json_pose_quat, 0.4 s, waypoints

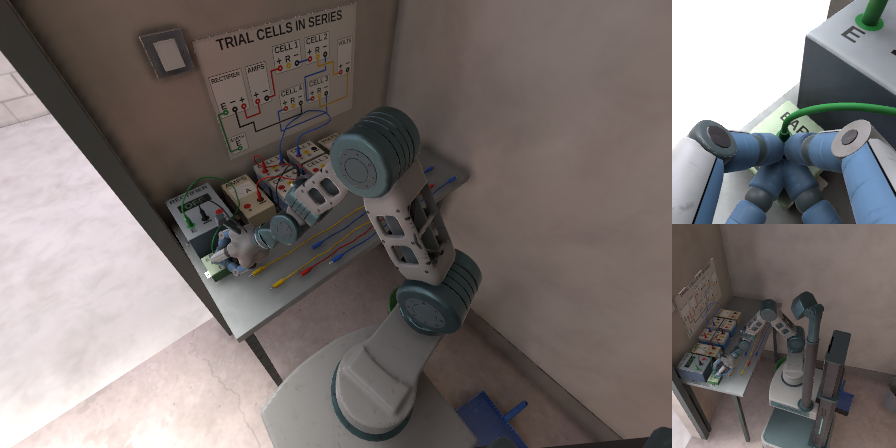R 517 130 56, 50 59 -63, 27 -80 -54, 2, tips 0 -13 156, 13 0 156, 0 8 153, -8 0 154. Base. Head -34 50. Camera 3 120 694, 53 -36 -77, -56 -83 0
{"arm": {"position": [0.517, 0.130, 0.056], "rotation": [0.314, -0.902, -0.046, -0.292], "gripper": 0.002, "thumb": [0.000, -0.013, 0.156], "index": [0.013, 0.000, 0.156], "middle": [0.000, 0.008, 0.153], "ring": [-0.008, 0.000, 0.154]}, "base": [0.000, 0.000, 0.000], "head": [-0.592, 0.873]}

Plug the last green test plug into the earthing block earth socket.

{"arm": {"position": [0.515, 0.127, 0.047], "rotation": [0.306, -0.907, -0.045, -0.284], "gripper": 0.001, "thumb": [0.000, 0.021, 0.128], "index": [-0.034, 0.000, 0.108], "middle": [0.000, -0.033, 0.110], "ring": [0.034, 0.000, 0.110]}, "base": [0.000, 0.000, -0.001]}
